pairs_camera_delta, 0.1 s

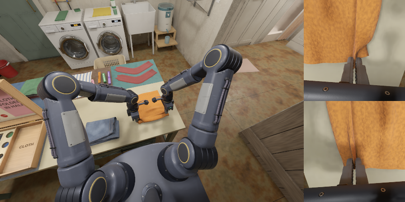R 106 77 807, 5 69 73, -28 -69 67, 5. L -108 132 771, 5 69 73, 27 69 -67, 4. Base. Head -16 56. Camera 1556, 0 -56 -83

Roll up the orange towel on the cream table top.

R: position x=-2 y=-5 z=+4 rotation rx=+5.4 ry=-1.2 rz=+1.1 grip=+25 | L: position x=-2 y=-6 z=+2 rotation rx=+5.0 ry=-1.3 rz=+0.8 grip=+26 | base forward=+0 left=+0 turn_left=+0.0
